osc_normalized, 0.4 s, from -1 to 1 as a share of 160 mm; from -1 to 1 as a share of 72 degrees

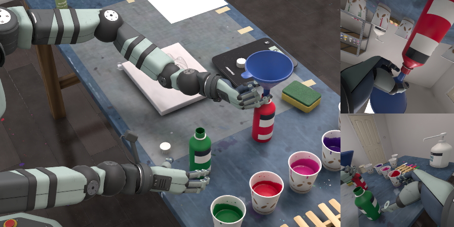R 629 19 144, 20 85 -50, 97 -23 0, 78, tips 13 -6 104, 17 85 106, 4 85 106, -10 85 102. L 756 294 166, 89 37 26, -39 92 3, 23, tips 13 -14 104, 13 -64 105, 5 -37 58, -8 -34 53. Camera 849 -787 1104, -22 69 -69, 96 27 -3

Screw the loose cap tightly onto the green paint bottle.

[0.000, 0.000, 0.000, 0.000, 0.000, 0.000, -0.95, 0.000, 0.000, 0.000, 0.000, 0.000, 0.000, 0.000, 0.000, 0.000, 0.000, 0.000, 0.000, -0.085, -0.040, 0.004, 0.000, 0.000, 0.000, 0.41, 0.000, 0.000, 0.000, 0.000, 0.000, 0.000, 0.000, -0.001, 0.006, 0.000, 0.000, 0.000]
